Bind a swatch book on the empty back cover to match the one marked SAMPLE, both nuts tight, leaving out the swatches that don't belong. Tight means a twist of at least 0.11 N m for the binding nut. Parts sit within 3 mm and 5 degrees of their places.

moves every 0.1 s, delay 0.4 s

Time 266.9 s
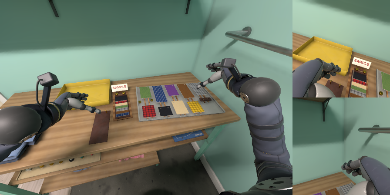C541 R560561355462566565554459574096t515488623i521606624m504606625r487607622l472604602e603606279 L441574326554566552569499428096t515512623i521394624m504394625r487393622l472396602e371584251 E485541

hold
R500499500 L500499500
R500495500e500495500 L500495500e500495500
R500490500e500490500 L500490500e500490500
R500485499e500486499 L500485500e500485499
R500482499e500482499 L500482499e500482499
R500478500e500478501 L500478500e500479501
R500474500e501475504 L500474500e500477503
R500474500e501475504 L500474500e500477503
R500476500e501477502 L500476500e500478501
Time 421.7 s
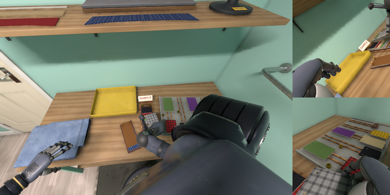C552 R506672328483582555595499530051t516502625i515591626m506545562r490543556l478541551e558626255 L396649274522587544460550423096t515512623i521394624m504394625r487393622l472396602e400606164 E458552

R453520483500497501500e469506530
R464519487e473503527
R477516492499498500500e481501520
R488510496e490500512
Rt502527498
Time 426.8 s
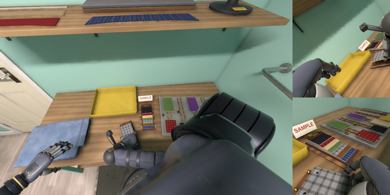C552 R466683314478582553592500539051t516502625i515591626m506545562r490543556l478541551e530631267 L396649274522587544460550423096t515512623i521394624m504394625r487393622l472396602e400606164 E458552

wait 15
R499501504t502527499
R498502509499501500500
R497502515498501499500
R496503519498501499500
R497503517499501499500
R498502512
R499502506
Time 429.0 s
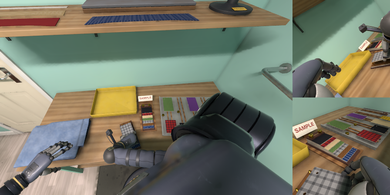C552 R465684316478582553592500538051t516502625i515591626m506545562r490543556l478541551e529631268 L396649274522587544460550423096t515512623i521394624m504394625r487393622l472396602e400606164 E458552

R500503502499500500500
R500503500
R500504499
R500505499
R500505500
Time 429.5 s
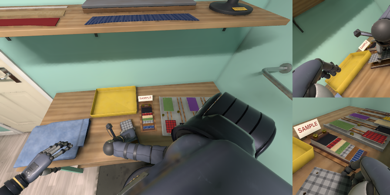C552 R464685323480583552593499537051t516502625i515591626m506545562r490543556l478541551e526631272 L396649274522587544460550423096t515512623i521394624m504394625r487393622l472396602e400606164 E458552

R500505500
R500505500
hold
hold
hold
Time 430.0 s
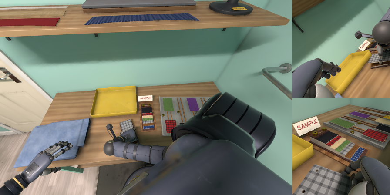C552 R464687323480584551593500537051t516502625i515591626m506545562r490543556l478541551e525631272 L396649274522587544460550423096t515512623i521394624m504394625r487393622l472396602e400606164 E458552

hold
hold
hold
hold
hold
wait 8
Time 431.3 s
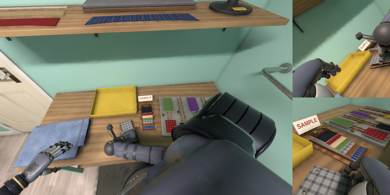C552 R464689323480584551593500537051t516502625i515591626m506545562r490543556l478541551e525631272 L396649274522587544460550423096t515512623i521394624m504394625r487393622l472396602e400606164 E458552

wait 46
R500499500
R501498499500499500500
R501497499
R500497500
R499500500
R500504500
hold
R500501500
hold
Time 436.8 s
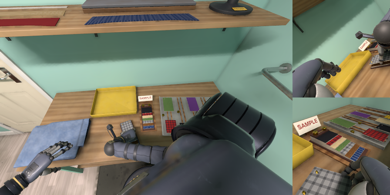C552 R464688323480584551593500538051t516502625i515591626m506545562r490543556l478541551e525631272 L396649274522587544460550423096t515512623i521394624m504394625r487393622l472396602e400606164 E458552

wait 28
Ri502475499
Rt501528499
hold
hold
hold
hold
hold
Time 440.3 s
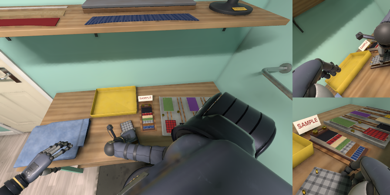C552 R464689323480584551593500538051t516502625i515591626m506545562r490543556l478541551e525631272 L396649274522587544460550423096t515512623i521394624m504394625r487393622l472396602e400606164 E458552

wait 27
R500503500
R500506500
R500507500e499500506
R500506500t501521500i500481500e500500509
Rt500507500i500494500
Rt500499500i500501500
R500500500t500498500i501502500
Rt500497500i500503500
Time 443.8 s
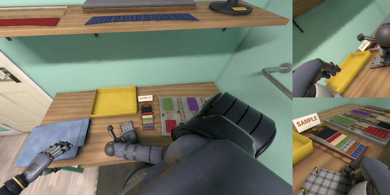C552 R464691323480584551593500538051t516502625i515591626m506545562r490543556l478541551e525631273 L396649274522587544460550423096t515512623i521394624m504394625r487393622l472396602e400606164 E458552

Rt500496500i500503500
Rt500493500i500506500m500499505r500500503l500500503
Ri500505500m500498507r500499504l500499503
Rt499496499i500504499m500499509r500498507l501498506
Rm500500506
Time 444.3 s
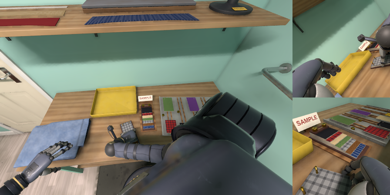C552 R464692323480584551593500538056t516499625i515595626m506545562r490543556l478541551e525631274 L396649274522587544460550423096t515512623i521394624m504394625r487393622l472396602e400606164 E458552

R501499500m500500504r500500503l500500503
R501492500m500500502r500500502l500500502
R501483501t500503500i500501499m500500502r500499503l500500502
R506471505500501500500t500508502i500498501m500500501r500499502
R514463510500502500500t500502500i500502499
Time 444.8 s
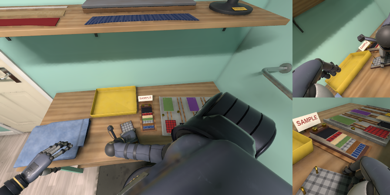C552 R464692323480584551593500538064t515492624i515598626m506543572r490541563l479539557e525631274 L396649274522587544460550423096t515512623i521394624m504394625r487393622l472396602e400606164 E458552

R525466519500503500500t500508501i500498500m500500499e524500511
R535475527500505500500t500498500i500503499m500501500e528499515
R541485532501506500500e529498514
R543493533501507500500t500496499m500500501e528497512
R543497534500507500500e526497510
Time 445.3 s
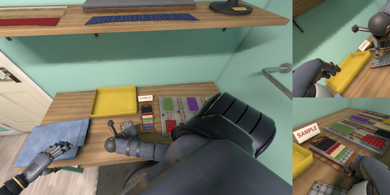C552 R468678325480584551593500536058t515496625i515596626m506543574r490540566l478539559e529631275 L396649274522587544460550423096t515512623i521394624m504394625r487393622l472396602e400606164 E458552

R543498534500506500500e522497501
R542499533500506500500e517498493
R543500533500506500500e512499491
R543500533501507499500e508500492
R543500533501507499500e509498499
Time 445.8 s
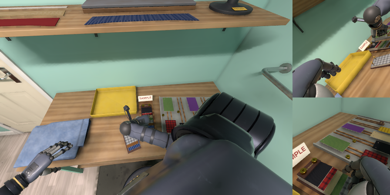C552 R490672343486584553597500526061t515495625i515599626m506544575r490540566l478539559e544630281 L396649274522587544460550423096t515512623i521394624m504394625r487393622l472396602e400606164 E458552

R543501533500507500500e513496508
R543503534500507500500e514495513
R543507533501507500500e512495515
R542511532501506500500e511495515
R539516530500505500500e508495516
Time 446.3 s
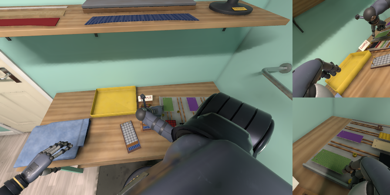C552 R513672361492584554599500514061t515495624i515599626m506544575r490540566l478539559e551629279 L396649274522587544460550423096t515512623i521394624m504394625r487393622l472396602e400606164 E458552

R535519527500505500500e505495515
R526517520
R517513512500502500500
R508507505
hold
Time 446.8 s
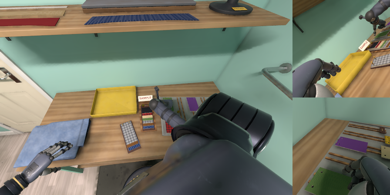C552 R535678378498584555600500503061t515495624i515599626m506544575r490540566l478539559e557627286 L396649274522587544460550423096t515512623i521394624m504394625r487393622l472396602e400606164 E458552

hold
hold
R500500500
hold
hold
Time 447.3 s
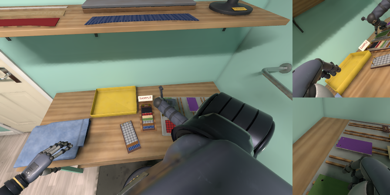C552 R542683382500584555600500500061t515495624i515599626m506544575r490540566l478539559e558626290 L396649274522587544460550423096t515512623i521394624m504394625r487393622l472396602e400606164 E458552

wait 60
R500504500
R500509499
R500515499500501500500
R500517500
R500515500
R500511500
R500506500
R500502500
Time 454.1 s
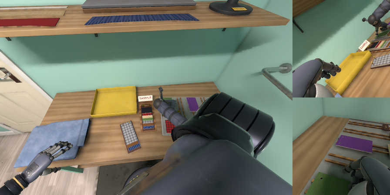C552 R542687382500584555600500500061t515495624i515599626m506544575r490540566l478539559e556626290 L396649274522587544460550423096t515512623i521394624m504394625r487393622l472396602e400606164 E458552

hold
Rt499505500i500496500
Rt499512500i499489500
Rt500511502i500490502m500500499r500500499l500500499
Rt499521501i500480501m500500497r500500497l500500497
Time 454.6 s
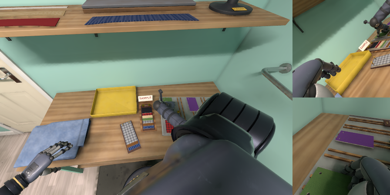C552 R542691383500583555600500499062t516494624i515599626m506544575r490540566l478539559e554626291 L396649274522587544460550423096t515512623i521394624m504394625r487393622l472396602e400606164 E458552

R500501500t500528499i501472499l501500497
R500495500m500500497r500500497
R499486499t500527498m500500497r500500497l501501498
R491475492500498500500m500500497l501501498e509499493
R482469483500497500500m500500497r500500497l500500498e509500489
R471474474500496500500m500500497l500500498e503503484
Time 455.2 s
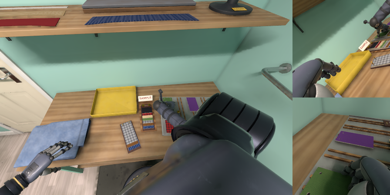C552 R542691382500583555600500499050t516503625i515591626m506544572r490540563l479539557e555626291 L396649274522587544460550423096t515512623i521394624m504394625r487393622l472396602e400606164 E458552

R463483468500495500500m500500497r500501497l500500498e496505482
R460488466500494499500e493505481
R460488466500494499500m500500497l500501498e491504482
R460490465500494500500r500501498e489504483
R460492465500494501500e488505483
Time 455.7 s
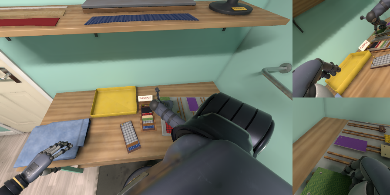C552 R532679374497584555600501504050t515503625i515592626m506544567r490540559l479540553e557627286 L395649274522587544460550423096t515512623i521394624m504394625r487393622l472396602e400606164 E458552

R459494465500493500500m500501499r499501499l500501499e486505484
R459496465500493500500e484504485
R459498465500494500500e483503486
R459499465500494500500e482503486
R459501465500493500500e481502486
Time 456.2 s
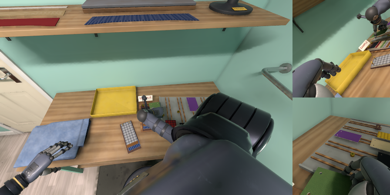C552 R511673355491584554599500515050t515503625i515592626m507544564r490542556l478541551e552629276 L396649274522587544460550423096t515512623i521394624m504394625r487393622l472396602e400606164 E458552

R460503465500493500500e480502486
R460507465500493500500e479501487
R461512466500494501500e478500487
R463518468500495501500e479500496
R466521471500495500500e482501509
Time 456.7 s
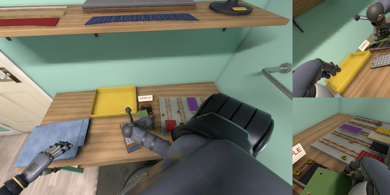C552 R489673336485584553596500528050t515503625i515592626m506545563r490542556l478542551e543631269 L396649274522587544460550423096t515512623i521394624m504394625r487393622l472396602e400606164 E458552

R476518479500496500500e487501514
R486513488e491500508
R494507494499499500500
hold
hold
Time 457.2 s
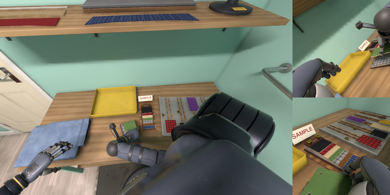C552 R469681319480583552593499537050t515503625i515591626m506545563r490542556l478542551e532631266 L396649274522587544460550423096t515512623i521394624m504394625r487393622l472396602e400606164 E458552

hold
hold
hold
hold
hold
hold
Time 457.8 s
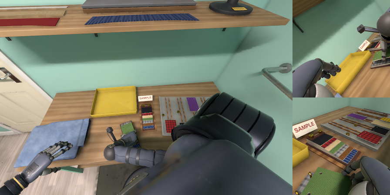C552 R466683317479584551592500538050t515503625i515591626m506545563r490542556l478542551e529631268 L396649274522587544460550423096t515512623i521394624m504394625r487393622l472396602e400606164 E458552

hold
hold
Rt502527498r500501500
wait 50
Rt500526499
hold
hold
R500500501
R499501503
R497501507
R494502513
R492503516
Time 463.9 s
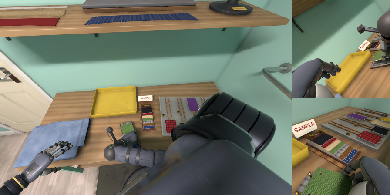C552 R466683317479584551592500538051t515502625i515591626m506545563r490543556l478542551e529631268 L396649274522587544460550423096t515512623i521394624m504394625r487393622l472396602e400606164 E458552

R493503514e493499512
R496502510e497499513
R499502506
R500503501t502527498
R500503500
